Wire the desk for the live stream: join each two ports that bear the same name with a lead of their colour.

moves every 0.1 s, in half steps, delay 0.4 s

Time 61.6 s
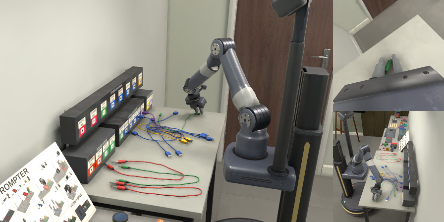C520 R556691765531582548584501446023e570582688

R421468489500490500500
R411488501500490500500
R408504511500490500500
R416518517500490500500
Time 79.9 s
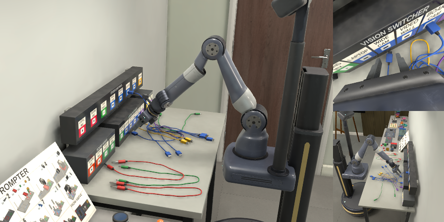C520 R467684683442576529544500590043e554575651

hold
R502502499499500498500
hold
hold
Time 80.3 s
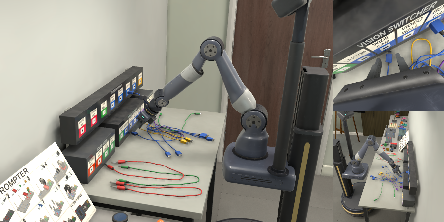C520 R466686684446580526543500590043e553576652

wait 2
R499508503500498500500
R496518505
R494522506500498500500
R495520503
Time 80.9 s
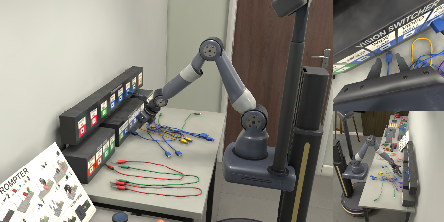C520 R466687683448581525543500590043e552577653

R496516502
R496508502
R499502503
hold
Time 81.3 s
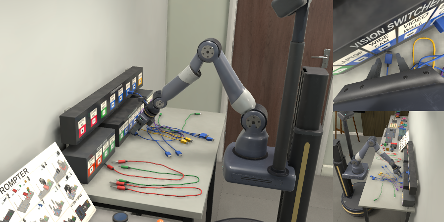C520 R465690684447581524542500591043e550579654

R503500501
R502500499500500500460
R502500499500500500460
R503500501500500500461
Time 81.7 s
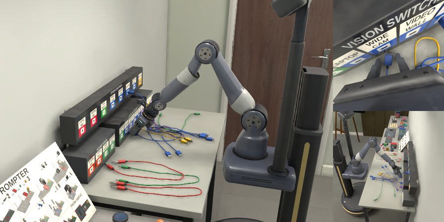C520 R464692685447581524542500591043e548580654

hold
hold
hold
hold
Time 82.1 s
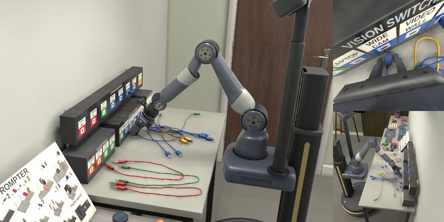C520 R465692684447581524542500591030e548580654

hold
R502488499
R506474499
R524454494
R544438489500498500500
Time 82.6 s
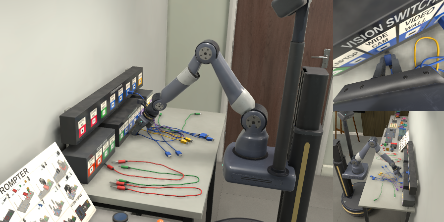C520 R465692685447581524542500591019e548580654

R567432484500494500500
R578432480500490500500
R562422484500490500500
R538406491499488498500
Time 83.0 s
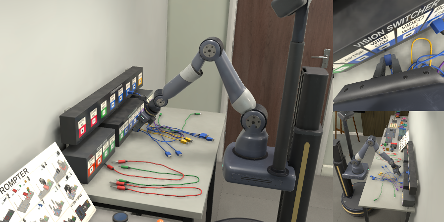C520 R468686684447581524542500591019e552577653

R508398498499488498500
R482394505500488500500
R458410511500488500500
R438428516500488500500
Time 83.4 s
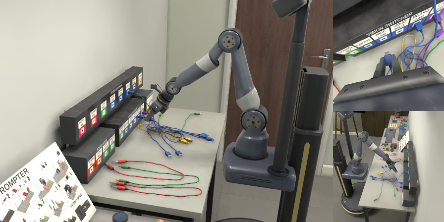C520 R482669680445581521535500594019e571566649

R422456520500492500500
R414484522501494502500
R424504519
R442510516
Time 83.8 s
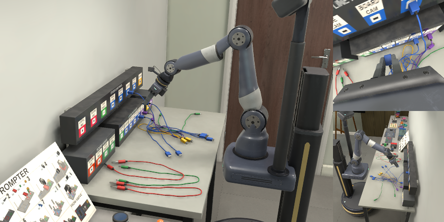C520 R477648681444582515526500597019e581562646

R463510511
R479506507
R492502502
hold
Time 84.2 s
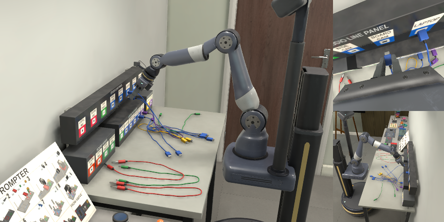C520 R460645685444581513522500597019e569567650

hold
hold
hold
hold
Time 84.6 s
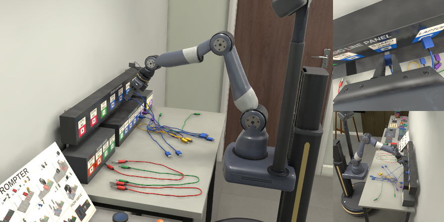C520 R455647686443581513522500597019e563570652

hold
R496498502
R493498504
R491500505497500499500
R490500503
R486498503
R484498504501500502500
R482498505
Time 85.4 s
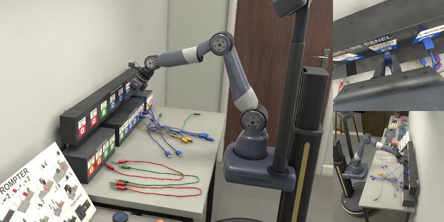C520 R454647687443581513522500597019e563570652

R481498506502500504500
R478498505501500506500
R473498508502498508500
R473498508502498508500
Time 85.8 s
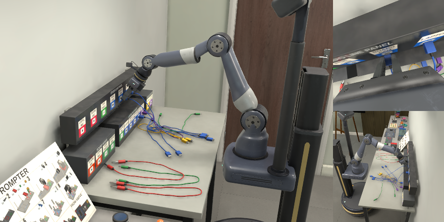C520 R451647687443582513523500597019e560572653

R473498508
hold
hold
R487498505502500504500
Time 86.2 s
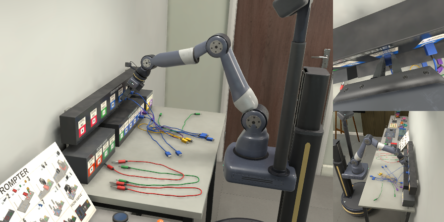C520 R450647687444582513523501597019e558573654

R500498500501500502500
R503498501500500500500
hold
hold
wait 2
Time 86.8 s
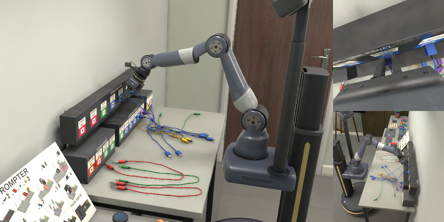C520 R450647687444582513523500597019e559572653

R500498500501500502512
hold
hold
hold
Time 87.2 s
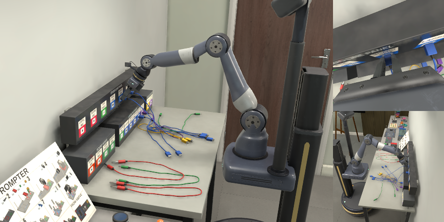C520 R450647687444582513523500597019e559572653

R506494499
R514482497
R530468497499500498500
R552456494
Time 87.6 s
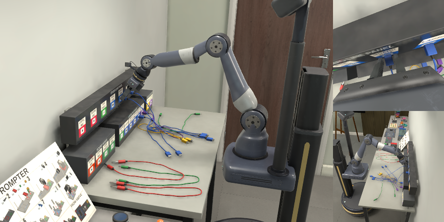C520 R450647687444581513523500597031e559572653

R575458495498500492540
R596474500495500482540
R610496508493500474540
R616516512493500470540
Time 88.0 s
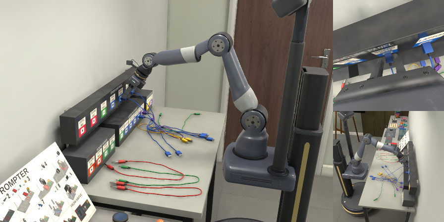C520 R453643687444582513523500597031e562570652

R615532514492500465540
R611542515492500465540
R610550517491500466540
R608552518491500466532
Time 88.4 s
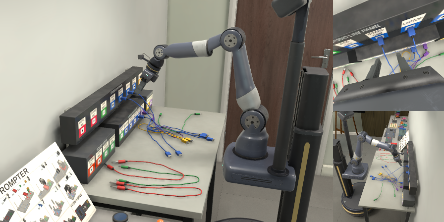C520 R472638687453588510523501597051e575565650

R604554518493500467500
R598552517495500471500
R586544515495500478500
R568534513497500486500
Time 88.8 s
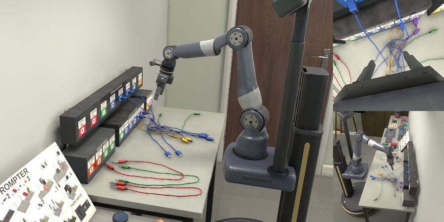C520 R497646691476597505523500597087e581563650

R550524509498500492500
R532516505
R517508502
hold
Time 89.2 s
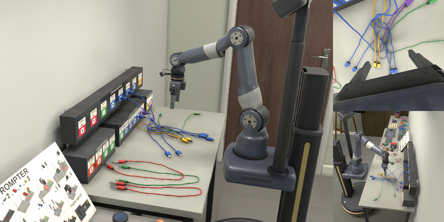C520 R517657695496600501523500597110e583563652

hold
hold
hold
hold
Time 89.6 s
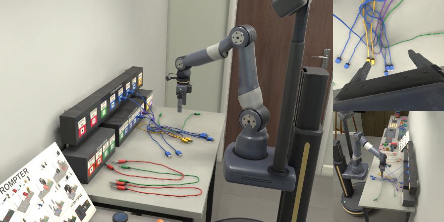C520 R525661697499600500523500597110e585562652

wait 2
R493494508500502500460
R482484517501504502460
R463472532503510510460
R445462549505518518460
R432462563511530528460
R424472569517540534460
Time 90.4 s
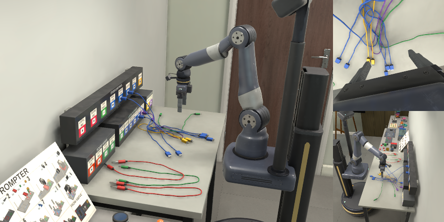C520 R524661697500600500523500597108e584563653

R428496564518540533460
R435520561520538532460
R449548553524538530460
R462568543525538529468
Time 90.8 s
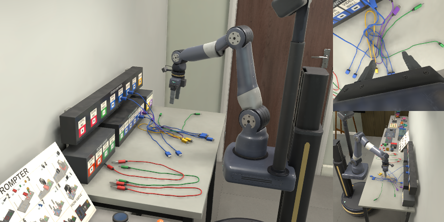C520 R513654707487599505537500593072e582564655

R473572531523534526500
R484566520520528521500
R491556512518520515500
R494548506515516510532
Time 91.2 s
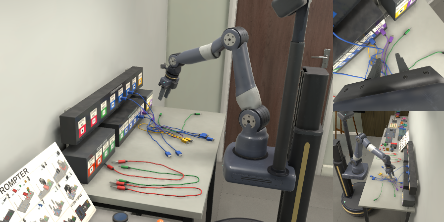C520 R500656719470593522560500580041e577566659

R496546505511512508500
R497546504506508506500
R498544505503504505500
R498540505
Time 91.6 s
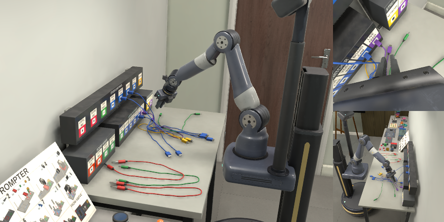C520 R494672726463581546578500563013e569570662

R498530505500502500500
R499520503
hold
hold
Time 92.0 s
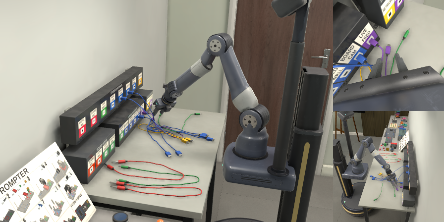C520 R493682727463576553582500557043e562574665

hold
hold
hold
R499500498500502500472
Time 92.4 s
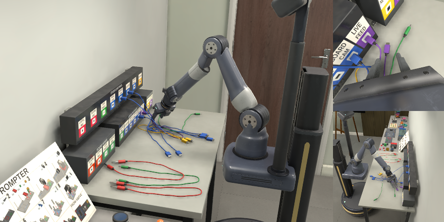C520 R492687727463576553582500557045e559577667

R495502496500508500500
R489506492496522497500
R485508490493536495500
R486512496493536495500
R489516506495528498500
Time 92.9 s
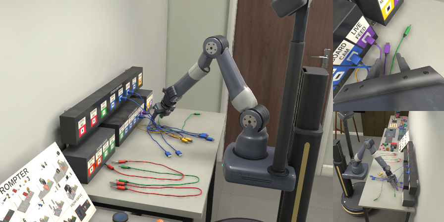C520 R492687727463576553583501556043e559577667

R493518513497516499500
R497514515
R500510512
R499504507
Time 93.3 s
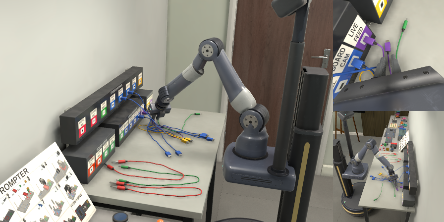C520 R489689726477579556593500537017e553580665

hold
R499506503500500500483
hold
hold
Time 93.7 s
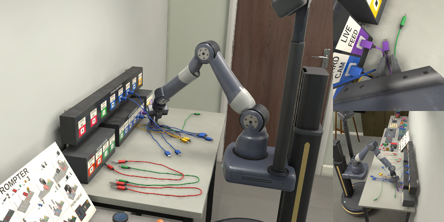C520 R488692728482580557595500531017e550583667

hold
hold
R503504501
hold
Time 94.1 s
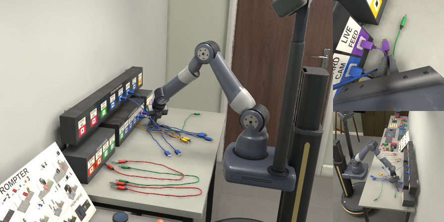C520 R488692728482580557595500530005e549583667

hold
R508498502
R516490505
R531476503
